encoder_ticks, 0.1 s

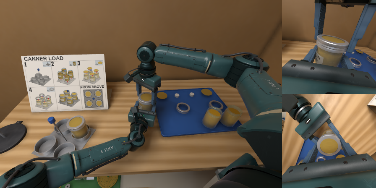R joints 79 51 -79 96 85 -94 115, 480 -261 156, -2 0 -100, 94 35 -2, 72. L joints 55 -11 -102 65 -48 -46 -66, 492 -272 112, 74 -67 1, -67 -74 -1, 67. Torso joints 469. Base. Head -27 40. Camera 105 -39 546, 68 -35 -65, -46 -89 0
2952,2627,1147,3146,3010,976,3351,72,2675,1918,886,2785,1497,1529,1298,67,469,0,0,2048,1736,2507

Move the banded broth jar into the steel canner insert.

2950,2631,1149,3152,3006,981,3368,62,2670,1914,892,2787,1512,1514,1284,57,469,0,0,2048,1738,2507
